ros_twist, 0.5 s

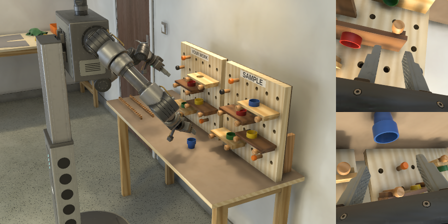R 527 -163 117, 62 49 -61, -62 78 0, 72. L 563 201 327, 71 4 -70, -6 100 0, 34. Base. Camera -371 -2042 1076, 36 85 -38, 92 -39 -1

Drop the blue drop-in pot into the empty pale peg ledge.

right_twist: {linear: {x: -0.006, y: -0.009, z: -0.055}, angular: {x: 0.03, y: -0.04, z: -0.13}}
right_gripper: {position: 0.072}
left_twist: {linear: {x: 0.000, y: 0.000, z: 0.000}, angular: {x: 0.00, y: 0.00, z: 0.00}}
left_gripper: {position: 0.034}
cmd_vel: {linear: {x: 0.000, y: 0.000}, angular: {z: 0.000}}
